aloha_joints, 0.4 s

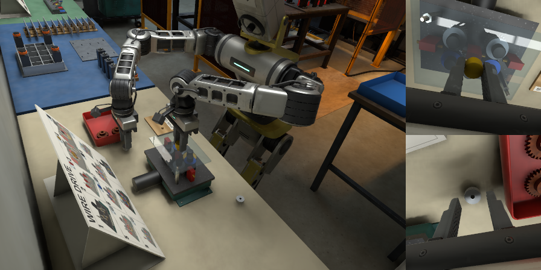R joints 92 27 -99 80 -87 82 -119, 515 -126 858, 0 0 -100, -15 -99 0, 39. L joints 110 26 -104 97 108 -83 59, 438 79 953, 0 0 -100, -14 -99 0, 25. Torso joints 346. Base. Camera 857 584 1517, -56 -55 -62, -75 65 10
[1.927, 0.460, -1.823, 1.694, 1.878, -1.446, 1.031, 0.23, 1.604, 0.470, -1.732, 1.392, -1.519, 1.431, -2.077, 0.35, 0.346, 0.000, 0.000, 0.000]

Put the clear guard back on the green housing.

[1.921, 0.459, -1.826, 1.696, 1.871, -1.441, 1.032, 0.00, 1.597, 0.464, -1.734, 1.382, -1.523, 1.425, -2.080, 0.35, 0.346, 0.000, 0.000, 0.000]
